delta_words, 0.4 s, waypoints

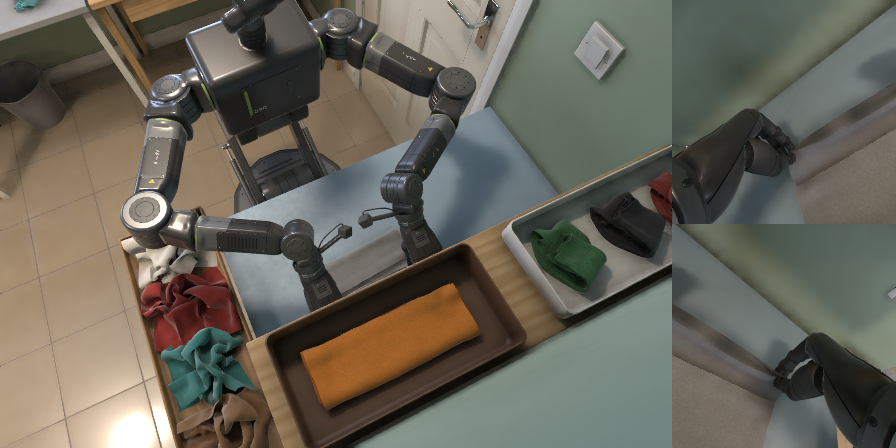R -31 991 210, 5 99 -10, 45 -11 -88, 1, tips 15 36 125, 21 53 126, 9 51 128, -12 47 122, -27 49 109. L 163 987 311, 5 99 -10, -45 11 88, 0, tips 17 -36 125, 23 -52 126, 5 -49 125, -12 -47 122, -27 -49 109. Base. Camera 1043, -3 92 40, 100 3 0

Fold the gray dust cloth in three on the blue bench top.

R left 9 up 8 away 16 tipnear 4 tipright 2 close 1t504533485i498482492m497487493r500501500l500500500 L left 10 up 9 away 20 tipnear 4 tipright 2t502468485i497518492m500509495r500500500l500500500 B500500500
